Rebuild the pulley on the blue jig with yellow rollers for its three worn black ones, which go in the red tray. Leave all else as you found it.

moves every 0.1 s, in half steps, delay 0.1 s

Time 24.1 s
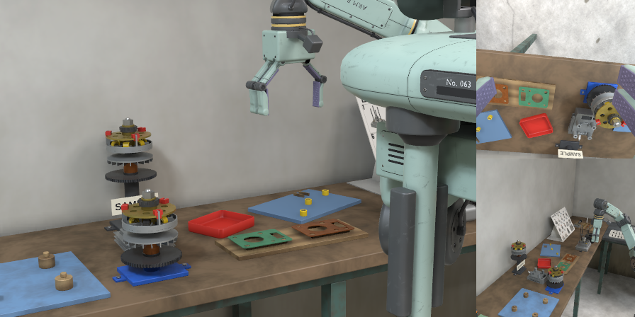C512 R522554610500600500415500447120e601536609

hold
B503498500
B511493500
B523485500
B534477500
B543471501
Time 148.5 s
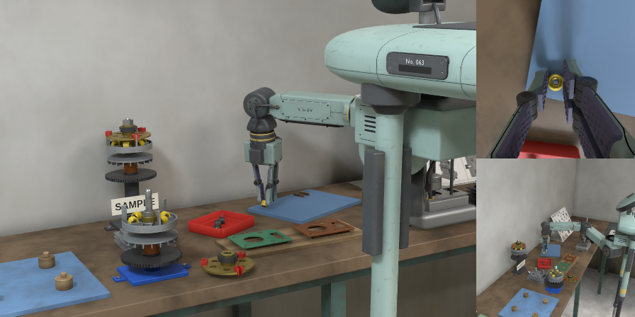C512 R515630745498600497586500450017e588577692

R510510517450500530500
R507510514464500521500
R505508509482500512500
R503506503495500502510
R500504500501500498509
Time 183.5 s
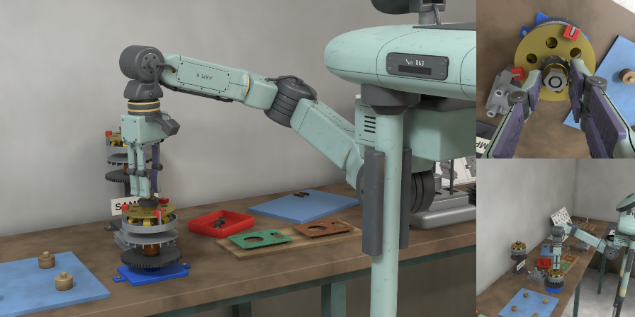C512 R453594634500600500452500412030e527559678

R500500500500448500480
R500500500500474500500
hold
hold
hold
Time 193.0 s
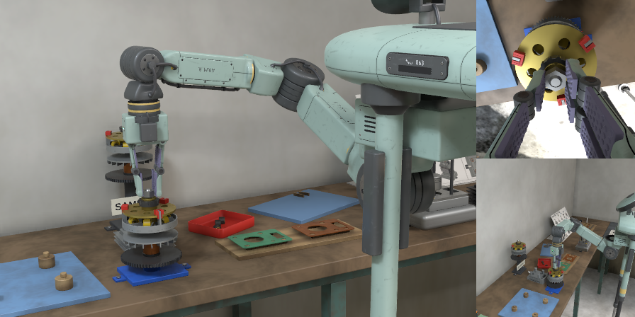C512 R452594635500600500600500506021e531550675

R501500498499616502500
R501500498499608502500e509482495
R501500498500578500500
R500500500500552500500
R500500500500526500500
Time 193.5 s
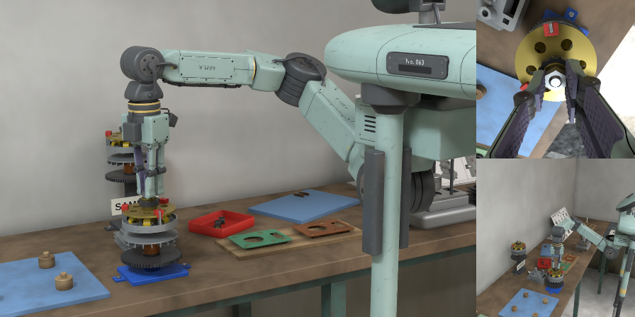C512 R452594635500600501574501433021e532547674

hold
hold
R501500498500500500510
R501500498500500500509
hold
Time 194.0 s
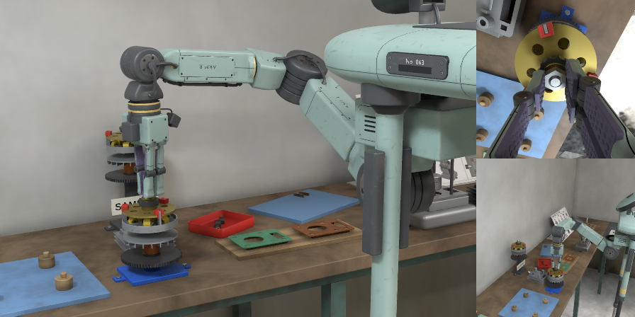C512 R453594634500600501571501429027e533546674

hold
R499500502500494500500
R499500502500464500500
R500500500500428500500
R500500500500398500500
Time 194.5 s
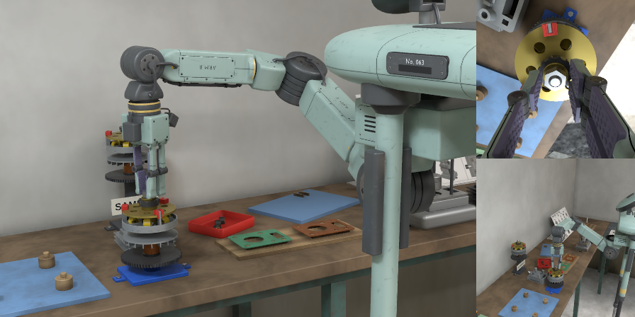C512 R452594634500600500586501449030e532548675

R500500500500384500500
R500500500500378500500e482544512
R500500500500374500500
R500502500500374500500
R500500500500374500500e492518503
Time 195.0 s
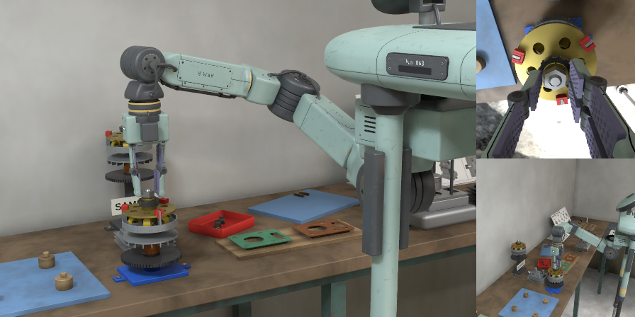C512 R452594634500600500586500551030e528559678

R500500500500376500500e496506500
R500500500500374500500e497504501
R500500500500376500500e500498500
R500500500500374500500
R500500500499376502500e503496499
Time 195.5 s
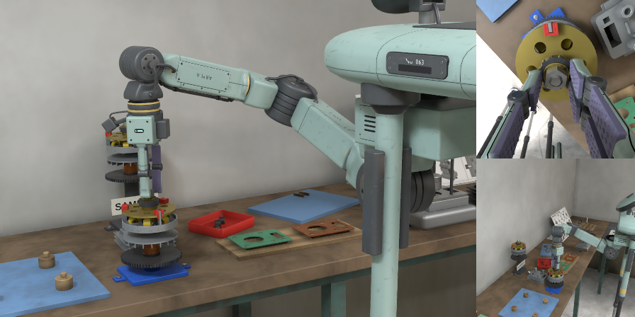C512 R453594634501600500494500600030e527560678

R498502499499376502500
R500500500502374501500e503494499
R500500500500376500500e498498499
R500498500500376500500e501494498
R500500500500374500500e500500500
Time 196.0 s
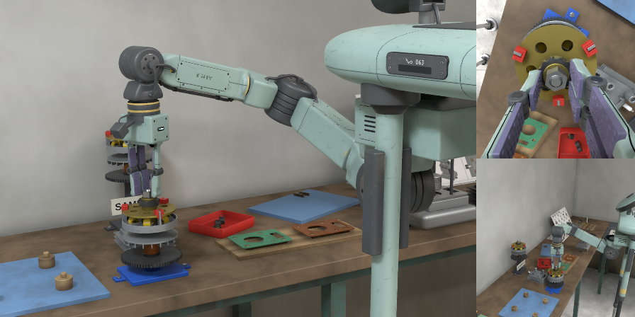C512 R452594634501600500408501540030e527559678

R500500500502374501500e498502499
R500500500500374500500e503494499
R500500500500376500500
R500500500500378500500e503494499
R500502500500382500500
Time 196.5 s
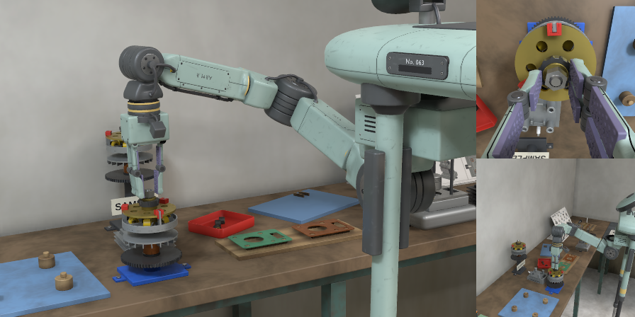C512 R452594634500600500422500437030e527559678

R500500500500392500500e499506502
R500500500500420500500e502500501
R500500500500448500480e508482497
R500498500500474500500
R500500500
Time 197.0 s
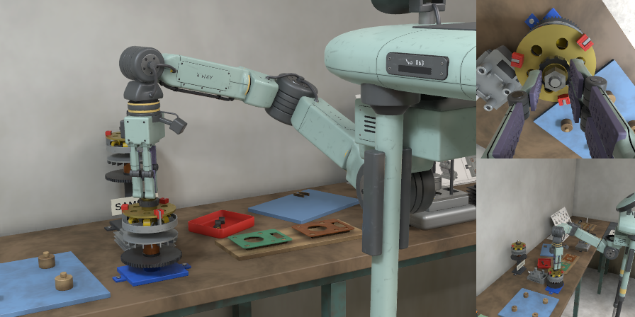C512 R452594634500600500474500403025e528558677

hold
hold
hold
hold
hold
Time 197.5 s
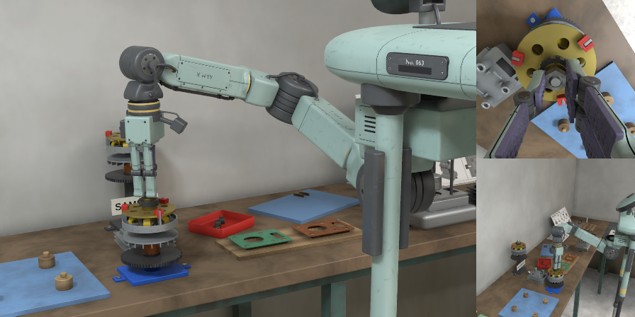C512 R452594634500600500475500403021e528558677

R500500500500506500500
R500500500500536500500
R500500500500572500500
R500500500500602500500
R500500500500618500500
